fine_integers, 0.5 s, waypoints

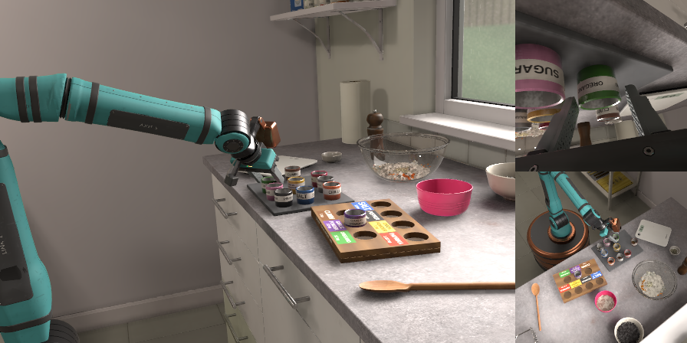R 671 -53 46, 64 30 -71, -43 90 0, 56. Camera -75 -1156 410, 52 81 -25, 83 -56 -7
67128,-5262,4640,-5153,23123,2166,5559

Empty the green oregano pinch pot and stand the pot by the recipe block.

67117,-5335,4903,-5152,23124,2166,3759
